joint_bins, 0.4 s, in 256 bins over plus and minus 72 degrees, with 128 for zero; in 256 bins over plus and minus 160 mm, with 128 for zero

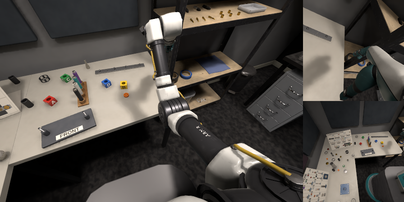R joints 57 1 81 -11 -98 14, 646 -271 215, 0 0 -100, 94 -34 0, 96, tips 15 -12 123, 24 105 124, 6 106 125, -10 40 70, -22 38 64. Torso joints 304. Base. Head -18 48. Camera 100 -27 596, 58 -21 -79, -31 -95 2

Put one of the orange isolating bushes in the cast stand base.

128 128 128 128 128 128 255 128 128 128 128 128 128 128 128 128 128 129 124 129 128 127 128 129 129 129 128 128
